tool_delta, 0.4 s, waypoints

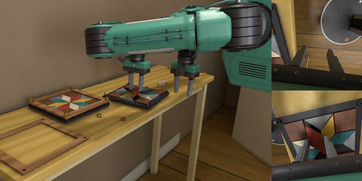R 15 357 1077, 1 100 1, -86 0 51, 37. L 209 348 1019, 0 100 0, 74 0 -67, 52. Base. Camera 1280, 1 33 95, 100 -4 0

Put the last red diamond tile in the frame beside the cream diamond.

R508494510500500497490 L500500500 B500500500
